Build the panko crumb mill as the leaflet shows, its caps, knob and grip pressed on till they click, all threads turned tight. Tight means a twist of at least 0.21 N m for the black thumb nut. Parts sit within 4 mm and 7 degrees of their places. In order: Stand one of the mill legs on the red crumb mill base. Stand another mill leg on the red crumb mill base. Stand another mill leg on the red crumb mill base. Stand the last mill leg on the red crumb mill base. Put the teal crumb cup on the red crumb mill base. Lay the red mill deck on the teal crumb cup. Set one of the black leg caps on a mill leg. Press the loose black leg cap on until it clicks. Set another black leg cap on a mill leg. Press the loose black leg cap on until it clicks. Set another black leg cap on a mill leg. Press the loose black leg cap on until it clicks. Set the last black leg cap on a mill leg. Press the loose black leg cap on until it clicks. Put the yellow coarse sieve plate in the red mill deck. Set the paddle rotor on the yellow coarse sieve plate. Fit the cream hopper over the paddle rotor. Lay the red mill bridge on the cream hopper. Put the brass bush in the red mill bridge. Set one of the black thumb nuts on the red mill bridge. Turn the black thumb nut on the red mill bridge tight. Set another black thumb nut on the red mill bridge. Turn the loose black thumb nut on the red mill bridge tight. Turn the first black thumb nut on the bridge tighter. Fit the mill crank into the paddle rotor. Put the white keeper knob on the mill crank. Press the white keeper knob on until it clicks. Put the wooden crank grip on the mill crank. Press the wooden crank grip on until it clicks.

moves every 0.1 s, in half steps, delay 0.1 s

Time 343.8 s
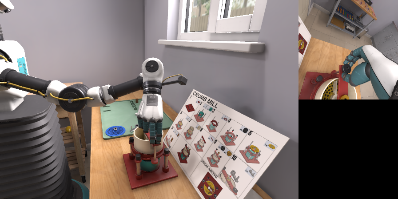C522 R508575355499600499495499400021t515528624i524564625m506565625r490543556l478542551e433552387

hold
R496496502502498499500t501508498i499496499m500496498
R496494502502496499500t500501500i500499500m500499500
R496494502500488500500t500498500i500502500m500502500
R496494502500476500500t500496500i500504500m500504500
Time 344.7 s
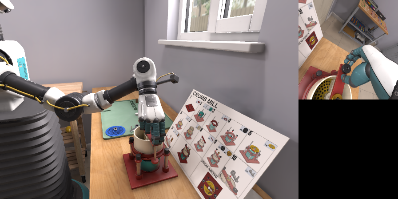C522 R508575355499600500537500407031t515523624i524569626m506570626r490543556l478542551e427566380

R498496501499394498500r500498507l501498506
R496496502500394500500l500499503
R496496502500392500500r500500504
R498494501502392499500r500500502l501499503
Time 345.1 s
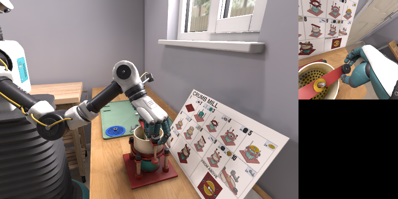C522 R508575355500600499591500458032t515523624i524571626m506570626r490541563l478540556e419572362

R498494501502392499500r500500502l501499503
R496494502503394501500r500500502
R496496502503396501500l500500502
R498494501502398499500
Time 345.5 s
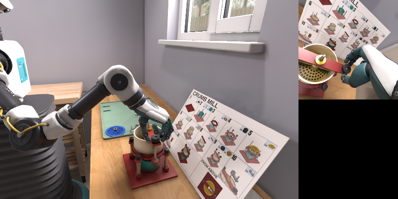C522 R508575355500600499595501532032t515523624i524571626m506570626r490540565l479539559e417565347

R500494500502406499500
R498494501502418499500
R497496503502444499500
hold
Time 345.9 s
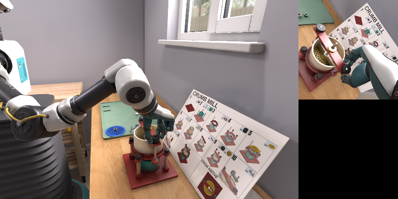C522 R508575355500600500558500582032t515523624i524571626m506570626r490540566l479539560e425554351

R496496500500494500500
hold
hold
hold
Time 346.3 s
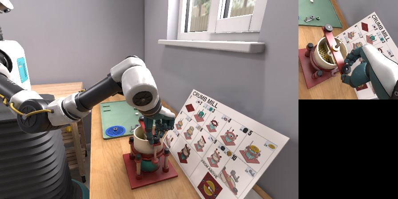C522 R508575355500600500553500585032t515523624i524571626m506570626r490540566l479539560e425553351

hold
R497496503
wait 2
R498496501t500501500i500498500m500498500
Rt500505500i500494500m500494500
R498496501500502500500
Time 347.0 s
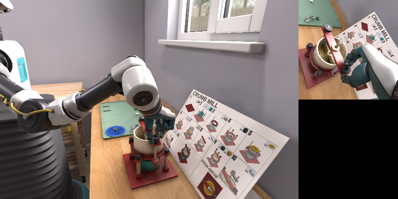C522 R509575355500600500553500585029t515525624i524569626m506568626r490540566l479539560e426553351

R496496502500506500500t500504500i500495500
R496496502500512500500t500503499i499498499m500498499
R496496502500530500500t501513496i499494498m500494497r500500498l500501498
R496496502500550500500t503521493i498490496m500490495r500500497l501500497
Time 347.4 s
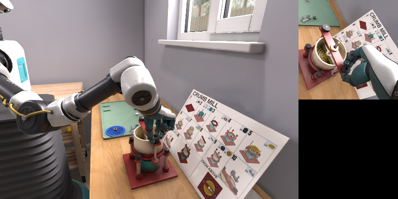C522 R509575355500600500562500579022t514527624i524565625m506564625r490540566l479539559e424555350

R496496502500572500500t503522493i498490497
R496496502498588501500t504523492i498489496m499490496r500500497l501500497
R497496503499598498500t504524491i498488496r500500497
R497496503499600498500t504525491i498487496m499489496l500500498
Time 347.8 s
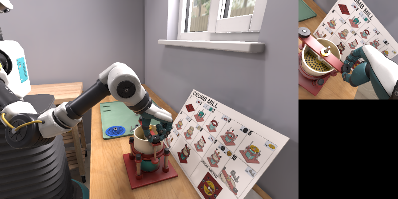C522 R509575355500600499595500532019t514529623i523564625m506563624r490540562l479539556e417566348

R497496503500600500500t504524492m500490496r500500497l500500498
R499496503500600500500t504522493i499488497l500500498
R499496503500600500500t504519494i499490497m500492497r500501497l500501498
R496496502499600503500t503515496i499492498m500494498l500501498
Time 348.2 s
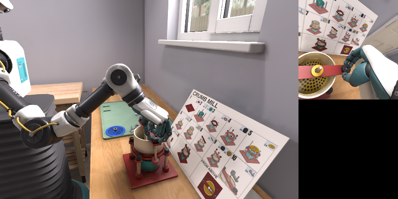C522 R509575355501600500593499463019t514529624i524564625m506563625r490540559l479540553e419572363

R496496502499600503500t503511497i499494498m500496498r500501498
R497496503499600503500t503509498i499496499m500497499
R499496503498600501500t503507498i499497499m500498499r499501499l500501499
R498496501498598501500t503508498i499496499
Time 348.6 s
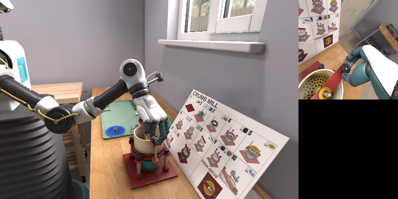C522 R509575355500600500547500412021t514528624i524565625m506563625r490541557l479541552e427566379

R496496502499588503500t503511497i499494498m500496498
R496496502501572502500t503516496i499492498m500494498r500501499
R496496502500544500500t503519494i499490497m499492497
Rt503521493i498490497r500501499
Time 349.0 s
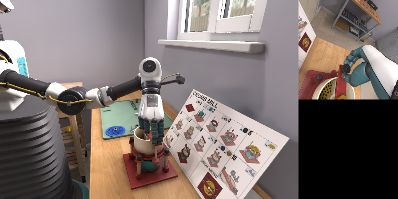C522 R509575355500600500498500400020t515529624i524564625m506563625r490542556l478541551e433553386

Rt503521493i498488496m499490496
Rt503520494i498489497m500491497
Rt504519494m500492497
R496496502500496500500t502510498i499495499m500496499
